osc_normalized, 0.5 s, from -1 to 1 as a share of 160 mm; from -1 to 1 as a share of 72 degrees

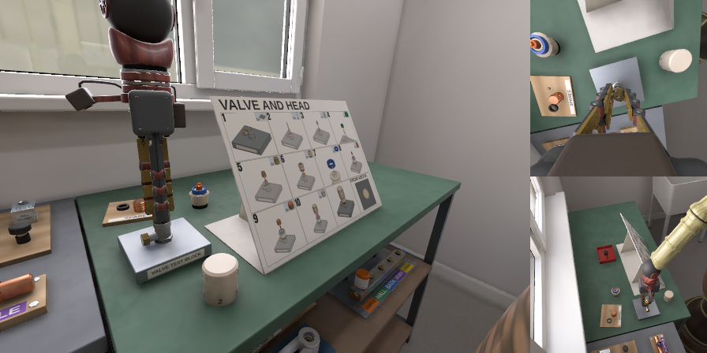R 553 -202 870, 0 0 -100, -82 57 0, 23. Base. Camera 241 48 1046, 42 -85 -31, -89 -45 4

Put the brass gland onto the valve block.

[0.002, -0.003, -0.001, -0.001, 0.000, -0.740, 0.84, 0.000, 0.000, 0.000]
